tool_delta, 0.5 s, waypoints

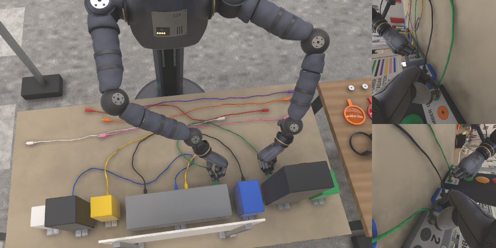R 151 1221 273, 1 68 -74, 98 13 13, 0, tips 17 38 124, 19 54 126, 6 45 63, -10 43 56, -22 42 51. L 366 1223 301, 19 67 -71, 98 -14 12, 0, tips 17 -40 125, 18 -56 126, 6 -45 63, -10 -42 56, -22 -42 51. Base. Camera 1274, 2 92 39, 100 -2 0

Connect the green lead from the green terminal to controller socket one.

R498495488501500501513t497490501i496513499m500499510r500497510l501498508 L498502489500500500513t498513499i498489499m500501510r500503510l500502506 B500500500
